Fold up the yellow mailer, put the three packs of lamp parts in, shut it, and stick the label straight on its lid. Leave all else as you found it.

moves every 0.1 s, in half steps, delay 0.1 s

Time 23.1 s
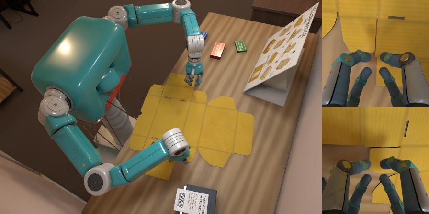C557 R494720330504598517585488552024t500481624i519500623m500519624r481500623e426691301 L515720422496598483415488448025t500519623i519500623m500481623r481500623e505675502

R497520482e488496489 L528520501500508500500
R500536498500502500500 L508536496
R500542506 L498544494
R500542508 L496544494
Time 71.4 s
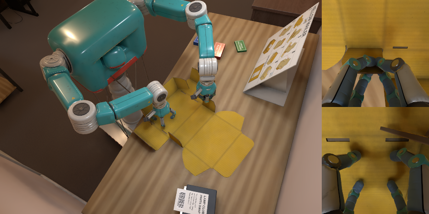C557 R476733382501600501498499600064t500462623i538500623m500539623r462500623e412665348 L526721397502600498400502498002t500507623i508500623m500492623r492500623e522661470

R498522500t500498500 L485496515475500475500
L483496517475500473500i478500484
L483498517475500475500
L481498515475500475500
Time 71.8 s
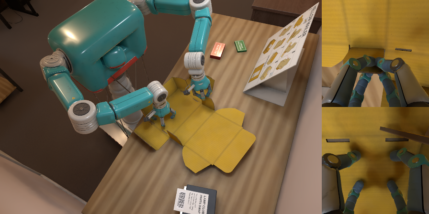C557 R476733382501600502498498600064t500461623i538500623m500539623r462500623e412665348 L524721400521596480402521495002t500507623i507500623m500492623r492500623e527657479

L479500517475500473500
Ri503500502 L479502517477500477500
L477504515485502487500t500483488i479499485m501522484r524499482
L479508515496502498500
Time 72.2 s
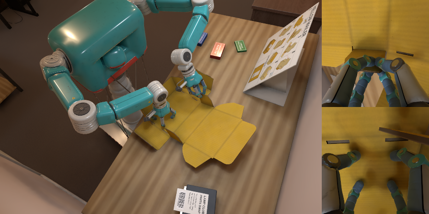C557 R476733382501600502498498600064t500461623i539500623m500539623r462500623e413665348 L521721403538585464407537490002t500507623i507500623m500492623r493500623e530655485

Re492514494 L479510515506500508500e500496500
L481514515515500513500i479499485m501522485r524499482
L481518513521502519500i480499486m501522485r524499482
L481522513525502525500i480499487m501521486r524499483
